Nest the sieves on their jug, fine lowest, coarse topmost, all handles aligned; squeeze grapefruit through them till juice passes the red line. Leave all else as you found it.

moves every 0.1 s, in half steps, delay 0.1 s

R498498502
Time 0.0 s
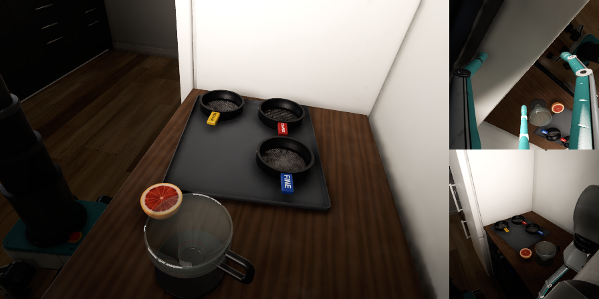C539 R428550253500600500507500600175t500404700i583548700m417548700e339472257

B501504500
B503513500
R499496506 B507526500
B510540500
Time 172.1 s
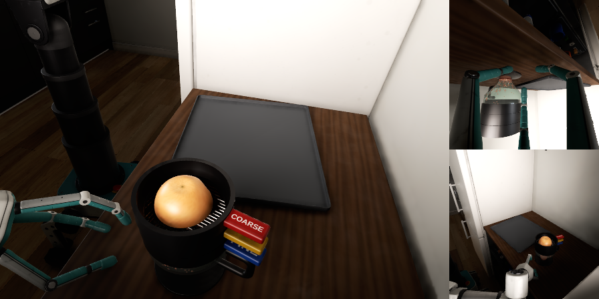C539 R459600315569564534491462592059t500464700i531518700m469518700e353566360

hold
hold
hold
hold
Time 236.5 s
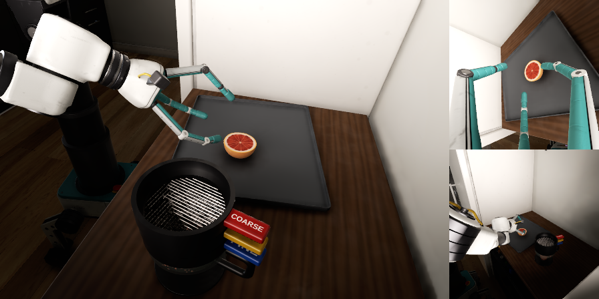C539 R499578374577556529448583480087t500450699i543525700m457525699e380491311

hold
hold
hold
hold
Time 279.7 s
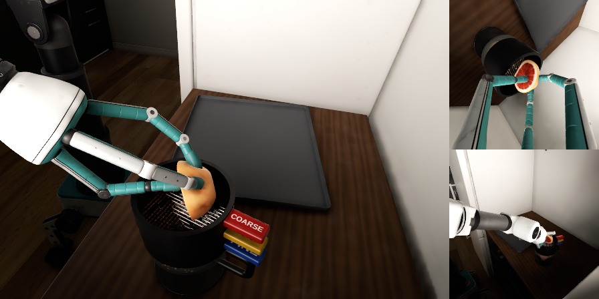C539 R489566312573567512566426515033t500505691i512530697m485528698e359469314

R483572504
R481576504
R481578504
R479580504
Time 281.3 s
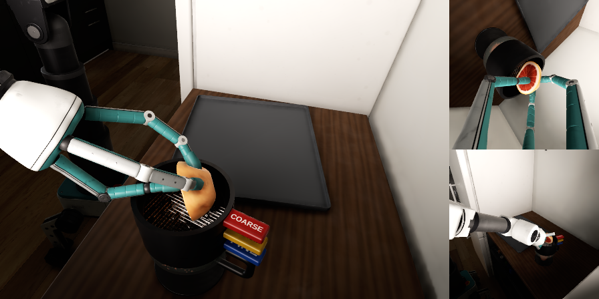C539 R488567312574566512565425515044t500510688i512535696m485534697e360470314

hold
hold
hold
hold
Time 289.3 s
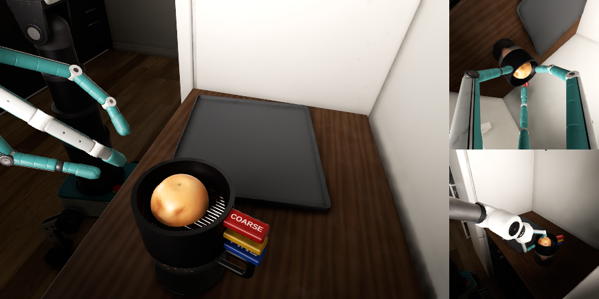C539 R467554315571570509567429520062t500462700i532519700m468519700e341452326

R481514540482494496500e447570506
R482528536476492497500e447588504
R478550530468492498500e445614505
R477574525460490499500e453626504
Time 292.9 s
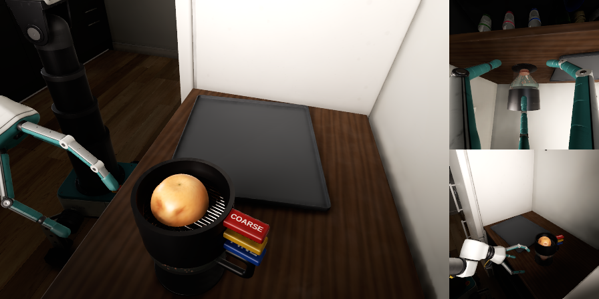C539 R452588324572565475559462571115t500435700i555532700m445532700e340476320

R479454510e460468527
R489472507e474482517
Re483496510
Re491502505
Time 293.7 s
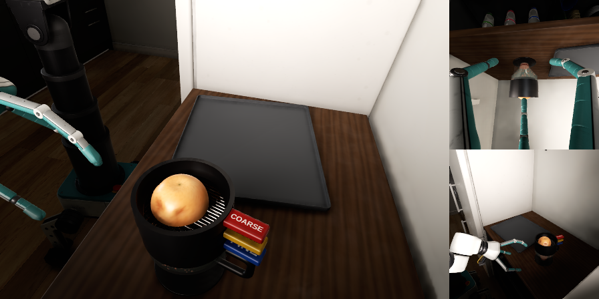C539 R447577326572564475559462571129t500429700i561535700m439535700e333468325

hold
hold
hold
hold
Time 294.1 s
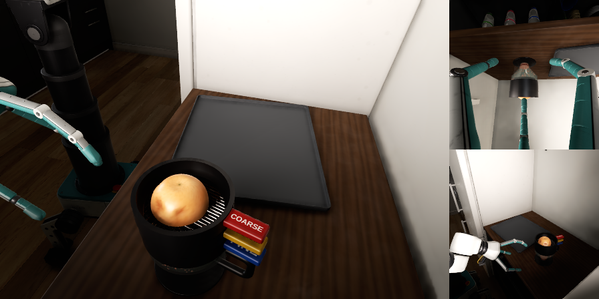C539 R446577326572564475559462571129t500429700i561535700m439535700e332468325

hold
hold
hold
hold
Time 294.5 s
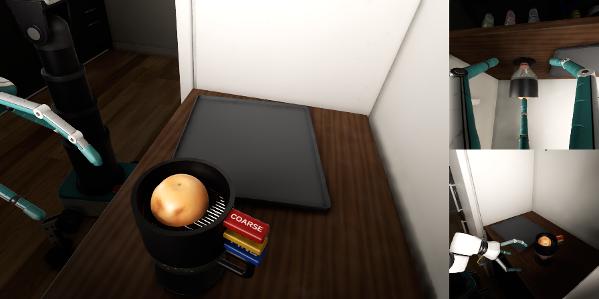C539 R447577326572564475559462571129t500429700i561535700m439535700e333468325

hold
hold
hold
hold
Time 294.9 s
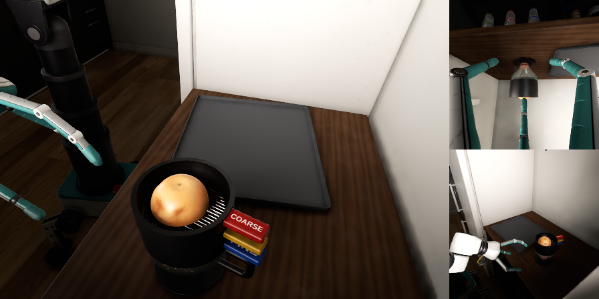C539 R447577326572564475559462571129t500429700i561535700m439535700e333468325

hold
hold
hold
hold
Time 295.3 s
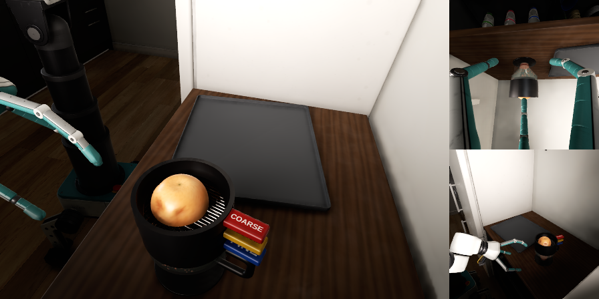C539 R447577326572564475559462571129t500429700i561535700m439535700e333468325

done
